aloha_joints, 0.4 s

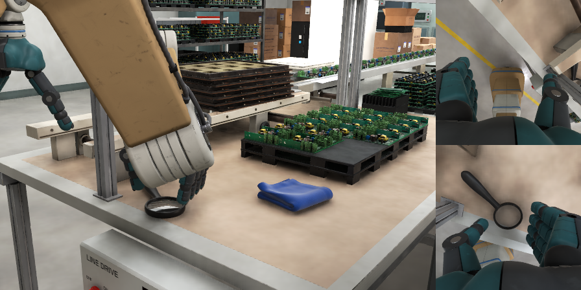R joints 18 21 95 -159 112 -60, 485 -343 63, 0 -2 -100, -38 -92 2, 93, tips 0 -60 181, 43 59 184, 14 59 184, -14 59 184, -43 59 184. L joints 58 -12 53 0 -107 115, 616 -25 164, 0 0 -100, 0 -100 0, 156, tips 0 97 180, 43 -93 183, 14 -93 183, -14 -93 183, -43 -93 183. Torso joints 569. Camera -395 -387 395, 96 -7 -28, -7 -100 0
[1.021, -0.214, 0.923, 0.008, -1.863, 2.009, 1.00, 0.000, 0.097, 0.180, 0.043, -0.093, 0.183, 0.014, -0.093, 0.183, -0.014, -0.093, 0.183, -0.043, -0.093, 0.183, 0.318, 0.375, 1.662, -2.771, 1.950, -1.053, 0.60, 0.000, -0.060, 0.181, 0.043, 0.059, 0.184, 0.014, 0.059, 0.184, -0.014, 0.059, 0.184, -0.043, 0.059, 0.184, 0.569]

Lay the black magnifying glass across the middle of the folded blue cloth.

[1.021, -0.214, 0.922, 0.008, -1.863, 2.009, 1.00, 0.000, 0.097, 0.180, 0.043, -0.093, 0.183, 0.014, -0.093, 0.183, -0.014, -0.093, 0.183, -0.043, -0.093, 0.183, 0.302, 0.360, 1.617, -2.792, 1.893, -1.102, 0.61, 0.000, -0.061, 0.181, 0.043, 0.059, 0.184, 0.014, 0.059, 0.184, -0.014, 0.059, 0.184, -0.043, 0.059, 0.184, 0.569]
